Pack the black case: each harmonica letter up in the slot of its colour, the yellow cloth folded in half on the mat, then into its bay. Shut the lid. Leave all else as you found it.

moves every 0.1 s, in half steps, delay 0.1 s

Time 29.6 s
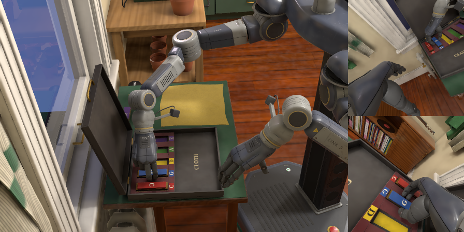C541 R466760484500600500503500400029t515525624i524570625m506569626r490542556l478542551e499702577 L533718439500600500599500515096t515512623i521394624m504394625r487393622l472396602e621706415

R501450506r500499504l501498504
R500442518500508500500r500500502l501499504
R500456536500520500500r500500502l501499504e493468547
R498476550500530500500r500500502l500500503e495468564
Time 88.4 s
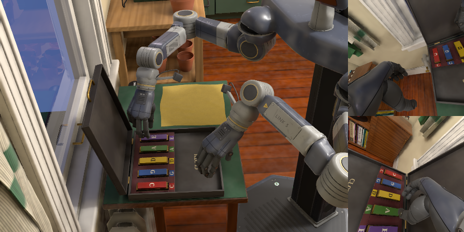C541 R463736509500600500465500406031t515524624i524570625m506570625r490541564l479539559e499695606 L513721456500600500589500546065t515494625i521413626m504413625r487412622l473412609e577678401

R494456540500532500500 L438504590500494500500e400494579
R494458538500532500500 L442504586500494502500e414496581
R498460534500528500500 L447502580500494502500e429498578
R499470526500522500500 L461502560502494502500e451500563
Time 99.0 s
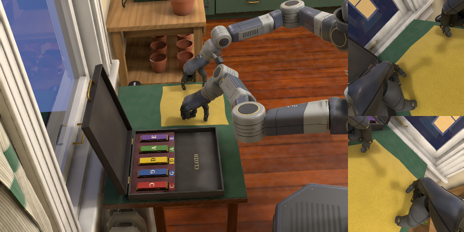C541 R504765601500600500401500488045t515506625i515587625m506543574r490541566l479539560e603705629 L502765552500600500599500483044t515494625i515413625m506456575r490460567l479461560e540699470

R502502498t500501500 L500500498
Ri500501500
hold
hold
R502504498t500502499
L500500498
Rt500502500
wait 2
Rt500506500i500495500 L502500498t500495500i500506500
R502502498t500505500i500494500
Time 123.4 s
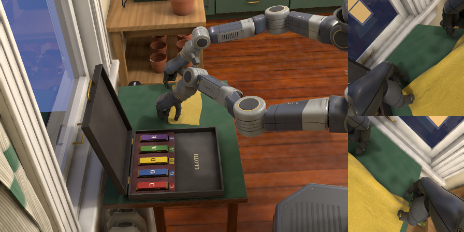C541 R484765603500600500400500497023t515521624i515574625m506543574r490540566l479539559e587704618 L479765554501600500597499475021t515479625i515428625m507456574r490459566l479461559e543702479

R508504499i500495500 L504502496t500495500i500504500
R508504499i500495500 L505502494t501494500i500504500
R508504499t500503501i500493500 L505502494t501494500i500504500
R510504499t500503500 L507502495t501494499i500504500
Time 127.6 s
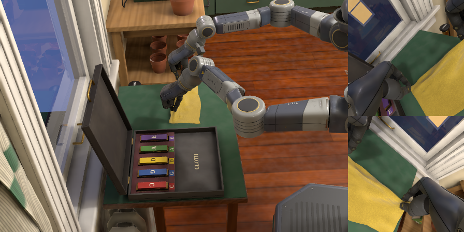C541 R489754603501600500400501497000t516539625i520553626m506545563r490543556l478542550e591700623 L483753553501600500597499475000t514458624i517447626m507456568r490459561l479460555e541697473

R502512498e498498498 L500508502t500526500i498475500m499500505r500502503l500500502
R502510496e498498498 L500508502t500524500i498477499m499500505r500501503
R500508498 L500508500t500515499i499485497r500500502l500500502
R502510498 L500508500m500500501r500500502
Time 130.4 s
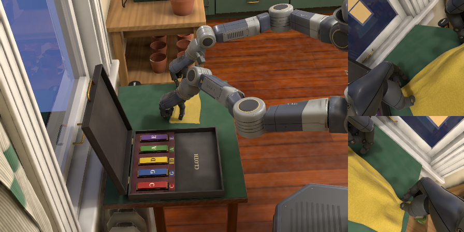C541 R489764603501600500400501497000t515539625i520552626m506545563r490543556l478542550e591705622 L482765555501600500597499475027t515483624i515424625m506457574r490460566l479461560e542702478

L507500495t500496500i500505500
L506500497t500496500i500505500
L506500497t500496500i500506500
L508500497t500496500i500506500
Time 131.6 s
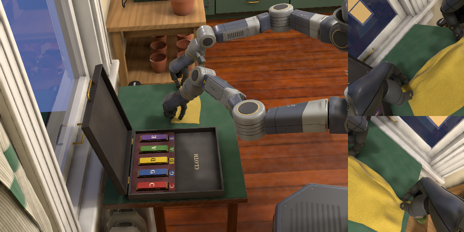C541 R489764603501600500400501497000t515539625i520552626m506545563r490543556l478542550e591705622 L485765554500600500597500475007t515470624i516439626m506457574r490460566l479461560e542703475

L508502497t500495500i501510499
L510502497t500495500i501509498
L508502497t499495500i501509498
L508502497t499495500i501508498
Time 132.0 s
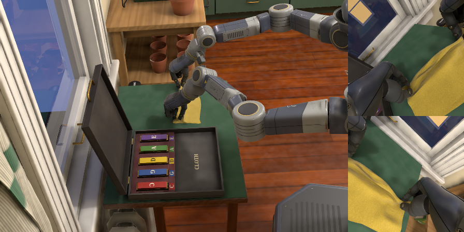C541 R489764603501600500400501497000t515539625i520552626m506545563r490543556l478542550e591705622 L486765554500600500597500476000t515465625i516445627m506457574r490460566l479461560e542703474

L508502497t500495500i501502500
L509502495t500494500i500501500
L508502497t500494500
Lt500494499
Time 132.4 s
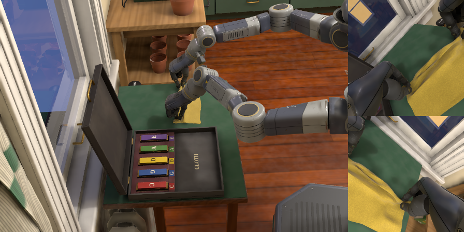C541 R489764603501600500400501497000t515539625i520552626m506545563r490543556l478542550e591705622 L487765554500600500597500475000t515460625i517447626m506457574r490460566l479461560e541703474

Li501505499
Lt501494497i502511496m500500499r500499499l500500499
L502504496t501489495i503517494m500500497r500500497l500500497
Lt502485494i503519493
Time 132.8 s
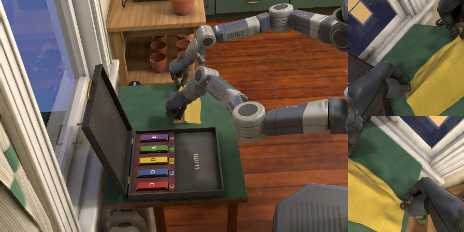C541 R489764603501600500400501497000t515539625i520552626m506545563r490543556l478542550e591705622 L487765554500600500597500475000t515457625i516446626m506457574r490460566l479461560e541703473

Lt502483494m500500497r500500497
Lt502482494i502516493m500500497r500500497l501499498
Lm500500497r500500497l501499498
Lm500500497r500500497l501499498
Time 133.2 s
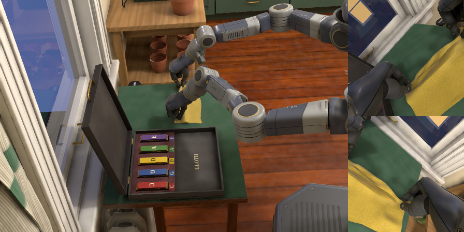C541 R489764603501600500400501497000t515539625i520552626m506545563r490543556l478542550e591705622 L487765554500600500597500476000t515458625i519450626m506456570r490460563l479460556e541703473

Lm500500497r500500497l500500498
Lm500500497l500500498
R500492498 L502494496m500500497r500499497l500500498
R500472498 L502470496m500500497l500499498
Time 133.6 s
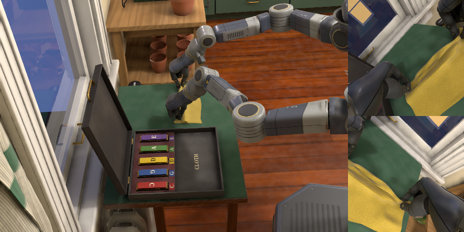C541 R489764603501600500400501497000t515539625i520552626m506545563r490543556l478542550e591705622 L487765554500600500597500475000t514457625i518448626m506456567r490460559l479460554e541703473

R502454498 L502446498m500499498
R504448498 L502438500m500499498r500499499l500499499
R502458498e496474502 L502452498m500499499l500499499
R500478498e496482500 L502474498r499499499
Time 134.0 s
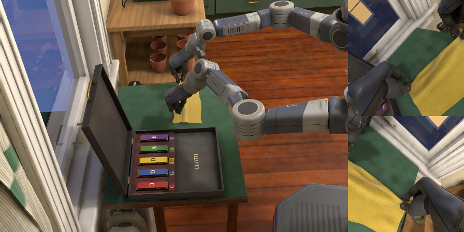C541 R489756603501600500400501497000t515539625i520552626m506545563r490543556l478542550e591701623 L487756554500600500597500476000t514457625i518448626m506456563r490459557l478459552e541699472

Re498496498 Lt502490496i500512496r499498499
Lm500500501r499499500l500501500
Lt502491497i501511496r500499501l501501501
Lt502494498i501505498m500500502r500500502l501501502
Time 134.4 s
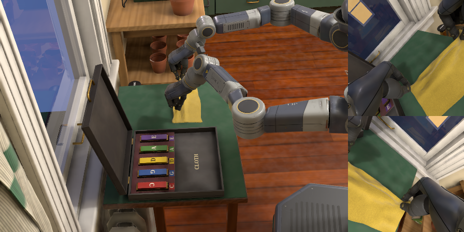C541 R489754603501600500400501497000t515539625i520552626m506545563r490543556l478542550e591699623 L487753554501600500597499475000t513458625i517449626m506455563r490458556l478458551e541698472

R502498496 Lt501499499i500499500m500501505r500501504l501501504
Lm500501507r500502506l500502505
Lt501498499m500501507r500502506l500502505
Lm500500505
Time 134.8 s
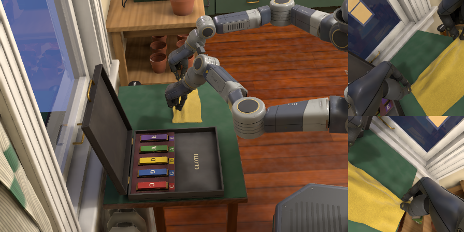C541 R489754603501600500400501497000t515539625i520552626m506545563r490543556l478542550e591699623 L487753554501600500597499475000t513461625i517450625m506456568r490459560l479460555e541698472

Lm500500503r500500503l501500502
Lm500500502
Ll501500501
Ll500500501
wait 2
Li500498500
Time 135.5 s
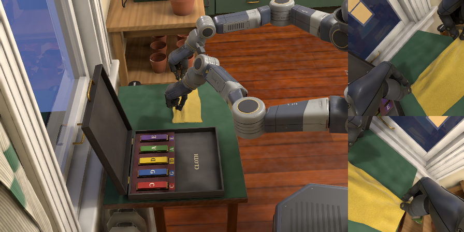C541 R489754603501600500400501497000t515539625i520552626m506545563r490543556l478542550e591699623 L487753554501600500597499475000t514461625i517450625m506457574r490460566l479461559e541698472

hold
hold
hold
hold
hold
hold
hold
hold
hold
hold
Lt501498499
hold
Lt501497499
Lt501496499i500499500
hold
Lt501496499m500500499l500500499
hold
hold
hold
hold
hold
hold
hold
hold
hold
Lt501497499
hold
hold
Lt501496499r500500499
hold
hold
Ll501500500
hold
Lt501497499
Li501498500
hold
hold
Lt501496499i500499500
Lm500500499
Lr500500499l500500499
hold
Li500498500
hold
hold
Lt500497499
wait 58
Lt500501499i500494501
Lt500514501i499481503m500500501r500500501l500500501
Lt500526500i498470502m500500502r500500502l500500502
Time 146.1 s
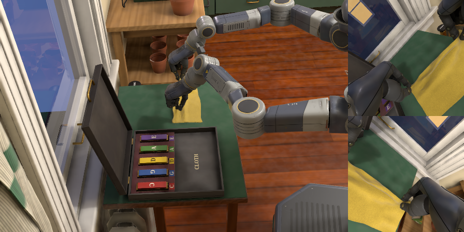C541 R489754603501600500400501497000t515539625i520552626m506545563r490543556l478542550e591699623 L487753554501600500597499475000t514462624i518449625m506457572r490460564l479461558e541698472

Lt500526500i497469501
Lt501516499i498479498
Li499493497
Lt501501500
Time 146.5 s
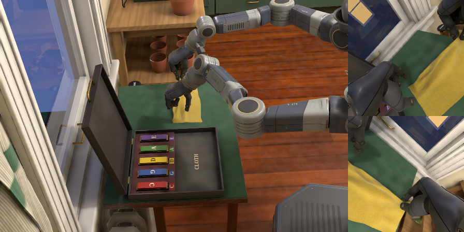C541 R489754603501600500400501497000t515539625i520552626m506545563r490543556l478542550e591699623 L487753554501600500597499475036t514488624i516417627m506457574r490460566l478461559e541698472

hold
Lt500499500
Li499501500
hold
Lt500499500
L502502500i500501500
L502506502500498500500
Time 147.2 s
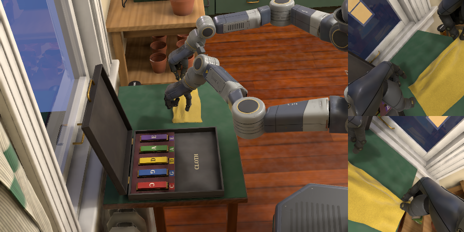C541 R489754603501600500400501497000t515539625i520552626m506545563r490543556l478542550e591699623 L487753554501600500597499475034t515488624i515419625m506457574r490460566l478461559e541698472

L502508504
L502510504500498500500
L502510504500496500500
L504510504500496502500
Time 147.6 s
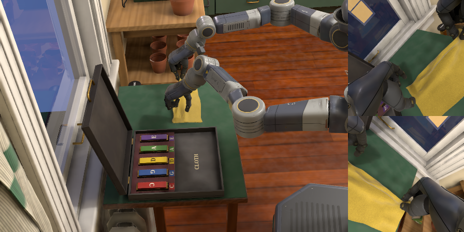C541 R489754603501600500400501497000t515539625i520552626m506545563r490543556l478542550e591699623 L487755555501600500597499477034t515487624i515420625m506457574r490460566l478461559e541698474

L504510504500496502500
L502508504
L502508504502496500500
L502510504e503502510
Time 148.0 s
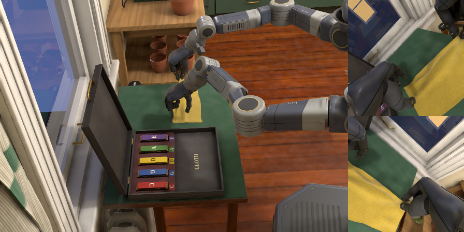C541 R489754603501600500400501497000t515539625i520552626m506545563r490543556l478542550e591699623 L487757557500600500598500480034t515487624i515420625m506457574r490460566l478461559e542700476

L502512504500498500500e502498516
R502498498 L502516504500498500500
L502522502
L502530500
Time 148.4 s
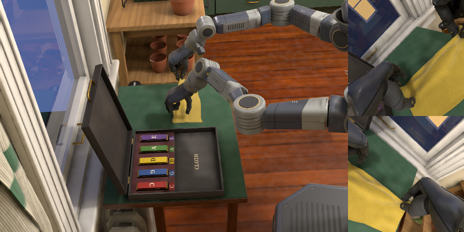C541 R489754603501600500400501497000t515539625i520552626m506545563r490543556l478542550e591699623 L488761558500600500598500482034t515487624i515420625m506457574r490460566l478461559e542700479

L502524498
hold
hold
hold
hold
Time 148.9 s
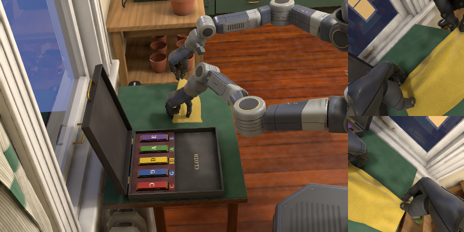C541 R489754603501600500400501497000t515539625i520552626m506545563r490543556l478542550e591699623 L488765558500600500598500482033t515487624i515420625m506457574r490460566l478461559e543703479

L502500498
hold
hold
Lt501499500
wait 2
Lt500495500i500505500
L504502496
L506500497
L506500497t500496500i500505500
L506502497t500496500i500505500
L506500497i500505500
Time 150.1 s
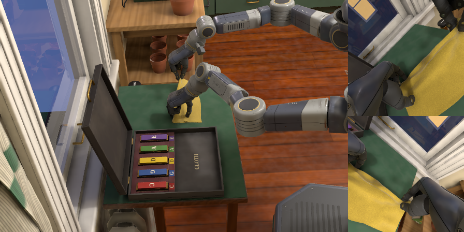C541 R489754603501600500400501497000t515539625i520552626m506545563r490543556l478542550e591699623 L488765558500600500598500482027t515482624i515423625m506457574r490460566l478461559e543703479

L506502497t500496500i500506500
L506502497t500496500
L508502497t500496500i500506500
L509502495t500496500i500507500
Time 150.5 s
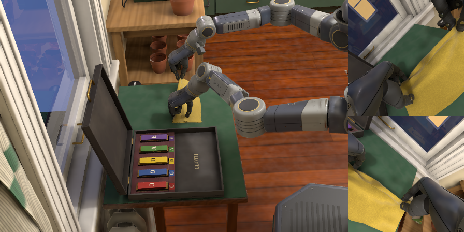C541 R489754603501600500400501497000t515539625i520552626m506545563r490543556l478542550e591699623 L489765558500600500598500482022t515479624i514426626m506457574r490460566l478461559e543703478

L509502495t500496500i501508499
L508502497t500496500i501509499
L508502497t500496500i501509499
L506502497t500496500i500506500
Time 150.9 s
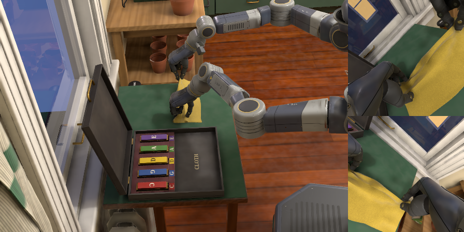C541 R489754603501600500400501497000t515539625i520552626m506545563r490543556l478542550e591699623 L490765558500600500598500482015t515474624i515431626m506457574r490460566l478461559e542703478

L506502497t500497500i500505500
L508504497t500496500i500506500
L509504495t500496500i501508499
L509504495t500496500i501509499
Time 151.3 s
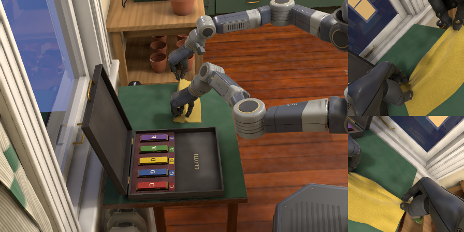C541 R489754603501600500400501497000t515539625i520552626m506545563r490543556l478542550e591699623 L491765558500600500598500482010t515471624i515434626m506457574r490460566l478461559e542703477

L508504497t500496500i501509499
L508504497t500496500
L510504497t500496500i501509499
L510502497t500496500i501508499
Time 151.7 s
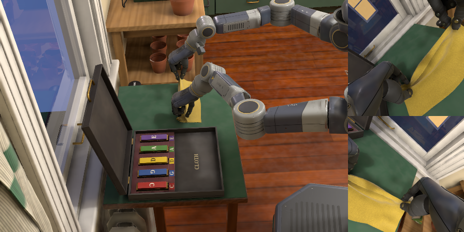C541 R489754603501600500400501497000t515539625i520552626m506545563r490543556l478542550e591699623 L492765557500600500598500482003t515466624i515439626m506457574r490460566l478461559e542703477

L508504497t500495500i501504499
L508504497t500495500
L508502497t500495500
Lt500495500
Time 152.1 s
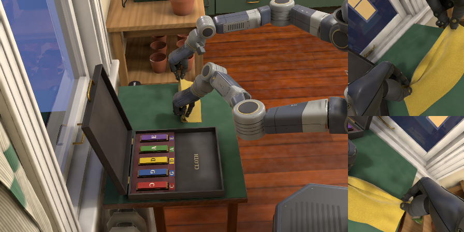C541 R489754603501600500400501497000t515539625i520552626m506545563r490543556l478542550e591699623 L493765557500600500598500482000t515461625i516442626m506457574r490460566l478461559e542703476

L504504496t500494500
hold
Lt500495499i500504499
Lt500493497i501510497m500500499r500500499
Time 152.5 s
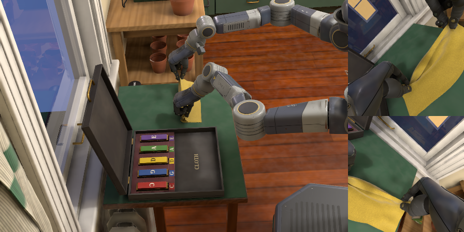C541 R489754603501600500400501497000t515539625i520552626m506545563r490543556l478542550e591699623 L494765557500600500598500482000t515458625i516440627m506457574r490460566l478461559e542703476

Lt501486495i502518495m500500497r500500497l501500497
Lt502483494i504521493
Lm500500497r500500497
Lm500500497r500500497l501499497
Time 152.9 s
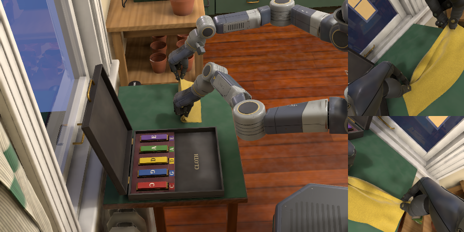C541 R489754603501600500400501497000t515539625i520552626m506545563r490543556l478542550e591699623 L494765557500600500598500481000t515456625i516442627m506456572r490460564l479461557e542703476

Lm500500497
Lm500500497r500500497
Lm500500497r500500497l500500498
Lm500500497l500500498
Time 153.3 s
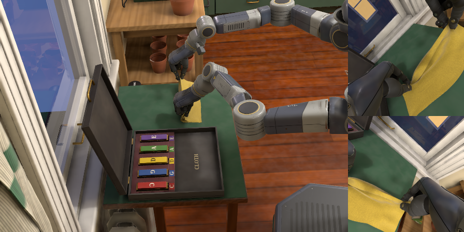C541 R489754603501600500400501497000t515539625i520552626m506545563r490543556l478542550e591699623 L494765557500600500598500482000t517456625i519442627m506456568r490460560l479460554e542703476

Lm500500497r500499497l500500498
Lm500500497l500499498
Lm500499498
Lr499499499
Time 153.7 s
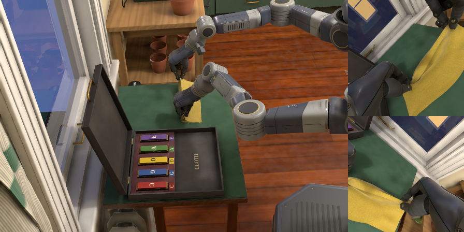C541 R489754603501600500400501497000t515539625i520552626m506545563r490543556l478542550e591699623 L494765557500600500598500482000t517456625i519442627m506456564r490459557l479459551e542703476

Lm500499499l500499499
Lr500498499
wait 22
L500490496
L498482496
L497476494
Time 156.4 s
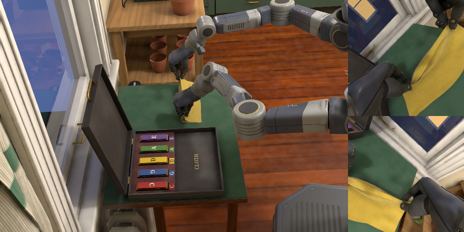C541 R489754603501600500400501497000t515539625i520552626m506545563r490543556l478542550e591699623 L494764557500600500598500482000t517456625i519442627m506455563r490457556l478458550e542703476

L499470494
L499468494
L498470496
L498472496
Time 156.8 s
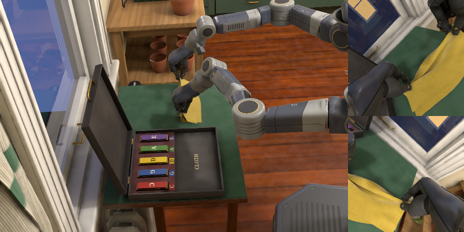C541 R489754603501600500400501497000t515539625i520552626m506545563r490543556l478542550e591699623 L493758556500600500598500482000t517456625i519442627m506455563r490457556l478458550e541700474

L498474496
L498484496
hold
hold
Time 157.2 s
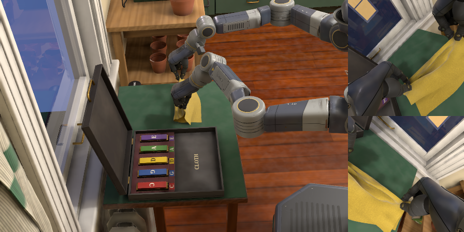C541 R489754603501600500400501497000t515539625i520552626m506545563r490543556l478542550e591699623 L492753556500600500598500482000t517456625i519442627m506455563r490457556l478458550e541698474

hold
hold
L514512500
L526526501e502510500
